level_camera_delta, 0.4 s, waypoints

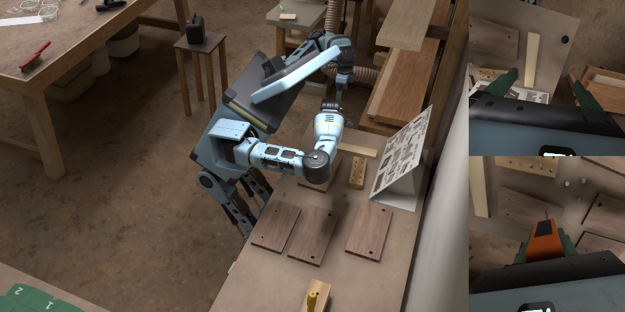R 321 1319 1460, 1 100 0, 9 0 -100, 42. L 433 1262 1764, 1 100 -1, 41 0 91, 110. Base. Camera 2312, -3 68 73, 100 5 0

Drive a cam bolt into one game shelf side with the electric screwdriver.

R501508499500500500490 L501500500 B500500500
